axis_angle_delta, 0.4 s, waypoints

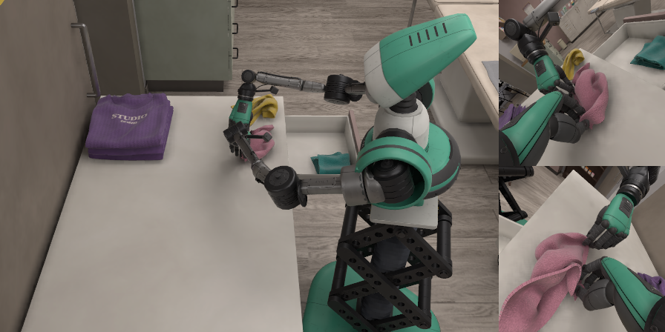R 563 -279 817, 1 -4 -100, 3 100 -4, 0, tips 19 46 120, 30 57 125, 4 56 124, -13 54 122, -28 56 110. L 530 -149 834, 1 -4 -100, -14 99 -4, 0, tips 20 -45 122, 22 -61 126, 4 -51 123, -12 -50 122, -28 -52 109. Base. Camera 134 1310 2139, 19 -72 -67, -97 -26 1

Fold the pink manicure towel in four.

right position: -0.1 0.0 -0.3; rotation: -0.72 0.64 0.25 0.3; thumb: 0.1 2.8 -1.6; index: -1.0 -2.0 -0.8; middle: 0.1 -0.9 -0.4; ring: 0.0 -0.3 0.0; little: 0.0 -0.2 0.0
left position: 0.0 0.0 0.0; thumb: 0.1 -3.1 -1.9; index: -0.3 2.7 -1.2; middle: 0.1 0.6 -0.3; ring: 0.0 0.0 0.0; little: 0.0 0.0 0.0
base: 0.0 0.0 0.0
